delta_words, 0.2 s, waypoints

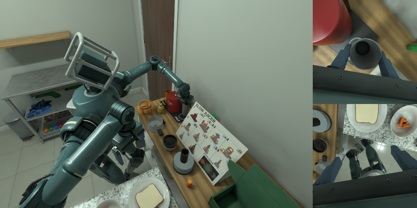R -117 535 347, 0 100 -1, -61 0 -80, 110. L 204 785 908, 20 93 30, 83 0 -55, 59. Base. Camera 939, -2 65 76, 100 4 0

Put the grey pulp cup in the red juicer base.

L left 13 down 6 away 7 close 6 B500500500
